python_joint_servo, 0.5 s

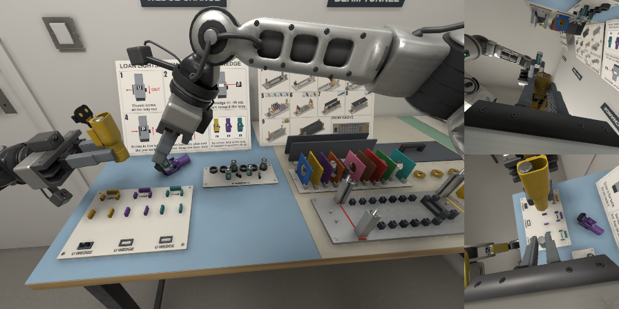R joints 104 18 -89 92 -68 64 -15, 425 86 188, 1 53 -85, 100 -2 0, 15. L joints 43 60 -43 92 164 -68 92, 441 175 192, -1 -99 12, 100 -1 0, 28. Torso joints 368. Base. Camera 127 -9 396, 80 -9 -59, -11 -99 0
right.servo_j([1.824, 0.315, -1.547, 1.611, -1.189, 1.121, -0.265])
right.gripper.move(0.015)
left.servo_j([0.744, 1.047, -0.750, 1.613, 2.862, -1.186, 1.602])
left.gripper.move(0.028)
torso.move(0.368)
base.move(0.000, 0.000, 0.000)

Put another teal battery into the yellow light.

right.servo_j([1.806, 0.345, -1.385, 1.721, -1.161, 0.801, -0.173])
right.gripper.move(0.000)
left.gripper.move(0.000)
